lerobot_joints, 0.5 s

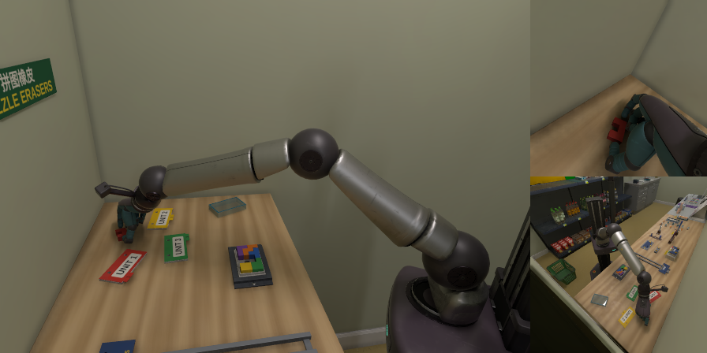R joints -8 58 4 49 -34 37 72, 828 89 3, 21 21 -96, 80 -60 5, 30, tips 16 16 107, 16 78 108, 6 43 74, -10 40 66, -22 39 60. Torso joints 545. Base. Camera 227 640 512, 32 -85 -41, -93 -37 4
{"j1.pos": -7.8, "j2.pos": 58.0, "j3.pos": 3.6, "j4.pos": 49.2, "j5.pos": -34.3, "j6.pos": 37.5, "j7.pos": 71.9, "grip.pos": 32, "thumb_x.pos": 15.9, "thumb_y.pos": 15.5, "thumb_z.pos": 107.0, "index_x.pos": 15.9, "index_y.pos": 78.5, "index_z.pos": 107.7, "middle_x.pos": 6.2, "middle_y.pos": 43.5, "middle_z.pos": 74.3, "ring_x.pos": -9.7, "ring_y.pos": 40.2, "ring_z.pos": 66.2, "little_x.pos": -21.6, "little_y.pos": 39.0, "little_z.pos": 59.5, "t1.pos": 545.3, "forward.pos": 0.0, "left.pos": 0.0, "turn_left.pos": 0.0}

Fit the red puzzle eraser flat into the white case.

{"j1.pos": -7.8, "j2.pos": 58.2, "j3.pos": 3.6, "j4.pos": 49.0, "j5.pos": -34.2, "j6.pos": 37.5, "j7.pos": 71.9, "grip.pos": 23, "thumb_x.pos": 16.7, "thumb_y.pos": 21.6, "thumb_z.pos": 106.2, "index_x.pos": 16.3, "index_y.pos": 71.4, "index_z.pos": 107.8, "middle_x.pos": 6.2, "middle_y.pos": 43.3, "middle_z.pos": 73.6, "ring_x.pos": -9.7, "ring_y.pos": 40.2, "ring_z.pos": 65.6, "little_x.pos": -21.4, "little_y.pos": 39.0, "little_z.pos": 59.6, "t1.pos": 545.3, "forward.pos": -0.2, "left.pos": -0.1, "turn_left.pos": 0.0}
